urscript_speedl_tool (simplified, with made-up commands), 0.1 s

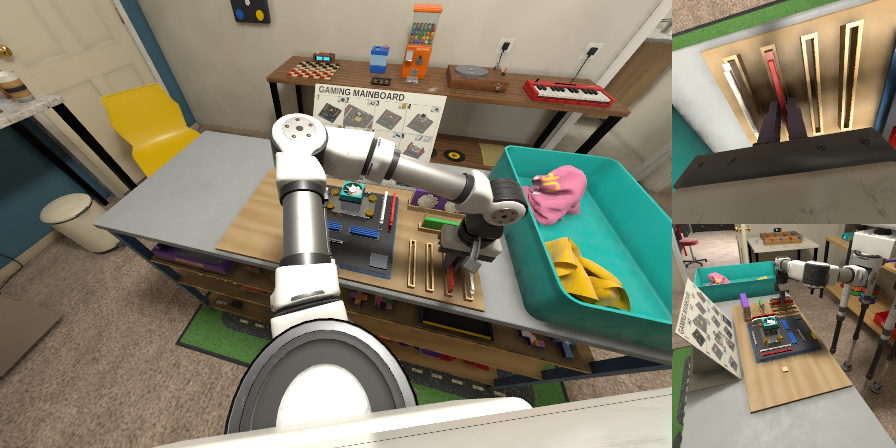R 289 503 278, 0 100 0, -97 0 25, 11. Base. Camera 1368, 0 77 63, 100 0 0

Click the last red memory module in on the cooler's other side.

speedl(in_tool([0.000, 0.000, 0.000, 0.00, 0.00, 0.00]), a=5)
rq_move(255)
set_base([0.000, 0.000, 0.00])
